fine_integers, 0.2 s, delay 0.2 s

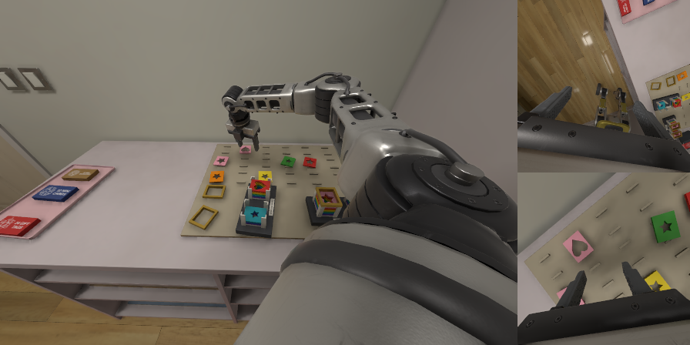R 513 -498 949, 7 -32 -95, -97 -24 1, 65. L 481 206 1340, 0 0 -100, 0 -100 0, 110. Base. Head -50 40. Camera 95 -65 1313, 49 -59 -64, -77 -64 0
51290,-49794,94858,22902,-17887,3733,6451,48072,20631,133997,31410,15,26,11000,0,0,0,-8716,6998

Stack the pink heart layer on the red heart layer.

57381,-54284,92003,26615,-12609,4878,6451,48087,20638,133981,31410,16,13,11000,1,3,1,-8707,6992
